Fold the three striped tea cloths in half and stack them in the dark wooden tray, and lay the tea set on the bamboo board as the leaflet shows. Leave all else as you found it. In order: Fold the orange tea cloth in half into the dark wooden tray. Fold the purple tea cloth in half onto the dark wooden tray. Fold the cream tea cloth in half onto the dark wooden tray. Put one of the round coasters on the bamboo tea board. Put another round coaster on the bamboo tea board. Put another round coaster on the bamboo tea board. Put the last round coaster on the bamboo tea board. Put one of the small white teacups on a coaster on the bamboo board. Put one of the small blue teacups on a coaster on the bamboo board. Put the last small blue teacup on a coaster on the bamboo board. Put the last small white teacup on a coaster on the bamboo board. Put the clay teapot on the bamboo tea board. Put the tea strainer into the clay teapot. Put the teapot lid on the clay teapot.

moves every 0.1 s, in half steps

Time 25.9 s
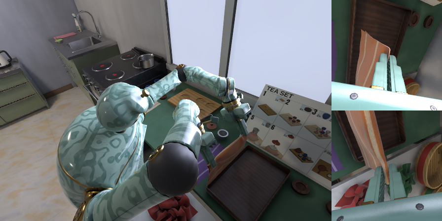C540 R526640334536582455552443437010e496570291 L568641368536582456552443437002e511607453

R506500500 L506500500
R512500498500500498500 L512502498498500498500
R518502495 L516502497
R524504495498500498500 L524502495498500496500
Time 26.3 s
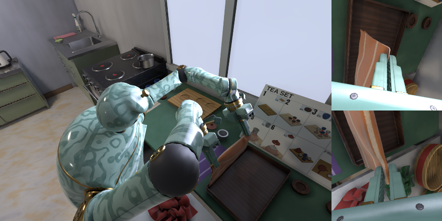C540 R530640334537581455551442437010e497570291 L571642368537581455552442437002e512607452

R528504495496500498500 L528502493498500496500
R532504493496500496500 L532504493496500496500
R532504491 L530504493
R530506489498498498500 L528504489496500498500
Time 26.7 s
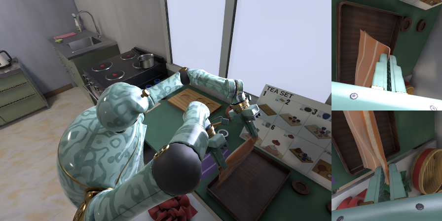C540 R536642332538580453551440438010e498571292 L578643367538580453550440438002e514610449

R528506487496498496500 L528504487496498496500
R526504485 L526504487
R521504483498500498500 L524506485498500496500
R519506479498500498500 L521506481496500496500
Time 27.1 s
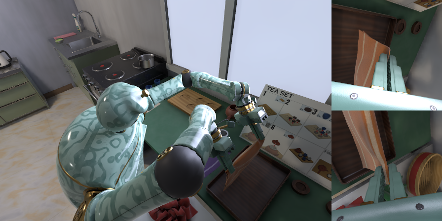C540 R542643329539578452550438440009e499573291 L584644363540578452549437440002e516611445

R519508479496500496500 L519506477
R519506477496500496500 L519506477496500496500
R517506475496500496500 L517506475496500496500
R517508475 L517506477496500496500
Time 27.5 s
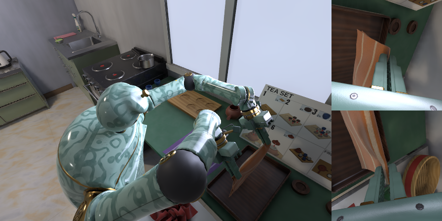C540 R546645324541576450548435441009e500574290 L588646359541576450548435441002e519614441

R517508475496500496500 L519506475496500496500
R519508475 L519508475
R519508475496500498500 L517508475498500496500
R519508473498500498500 L517506475
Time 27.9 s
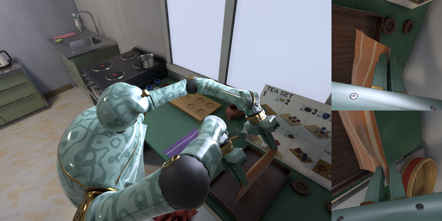C540 R551647319543574448547433443009e501575288 L592648353543574448547433443002e521616436

R517508475498500498500 L517506475498500498500
R517508473 L519508473498500498500
R519508475 L519508473
R521508473500500498500 L521508471
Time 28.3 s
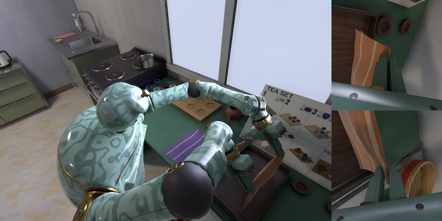C540 R555649313543573447547432444009e502576285 L597650348543573447546432443002e523617429

R521508471 L521506471
R519510473 L519508473
R515510477 L515510479
R508512488 L508514490
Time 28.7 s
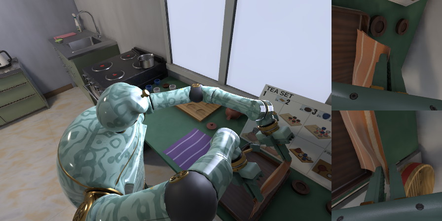C540 R559651308543573447546432443009e503578281 L601653343543573447546432443002e525619421

R498516500502500502500 L500516500
R488520512 L490520512502500502500
R483524521504500504500 L485522521504500504500
R481524523 L481522521504500504500
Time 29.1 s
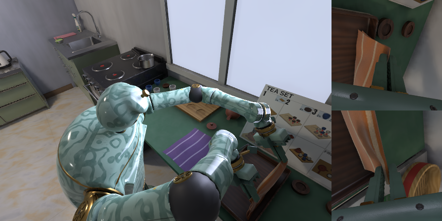C540 R557656311542575449548434442009e504580282 L599657345542575449547434442002e525621423

R483522521504500502500 L481522521
R483520519504500502500 L483522521502500502500e495500526
R481520521 L483520521502500502500
R481520521502500502500 L483518519502500502500
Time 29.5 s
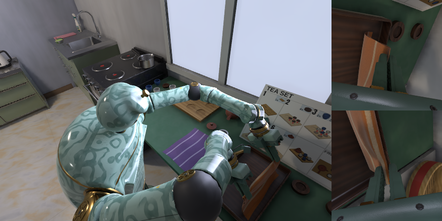C540 R553661315541576450548435441009e506582284 L595662350541576450548435441002e523621429

R483518521 L483520521502500502500
R483518521502500502500 L483520519
R483520521 L483518521502500502500
R483520521502500502500 L483518521
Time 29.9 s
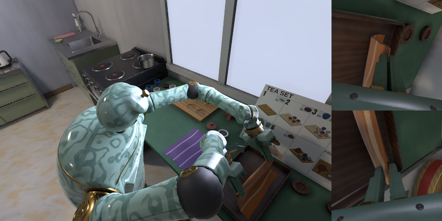C540 R550665319540577451549437440009e507585287 L592666354540577451549437440002e522623434

R483520519502500502500 L485520521502500502500
R483520519502500502500 L483522519502500502500
R483520519504500502500 L483522519504500502500
R483520519 L485520519504500502500
